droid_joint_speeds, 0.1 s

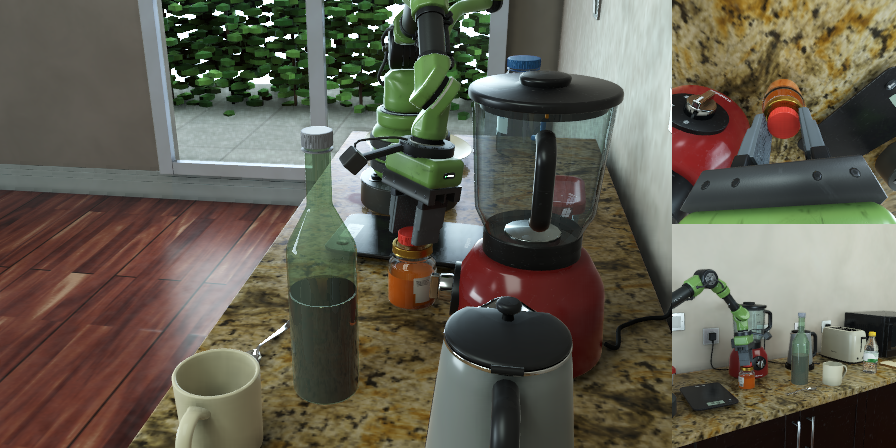R joints 59 53 85 -24 48 52, 175 -341 940, -9 -10 -99, -91 42 4, 36. Camera 553 -1129 1316, -49 78 -39, 85 52 -3

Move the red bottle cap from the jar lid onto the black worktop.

[0.12, -0.05, -0.31, 0.12, 0.21, -1.63, 0.66]
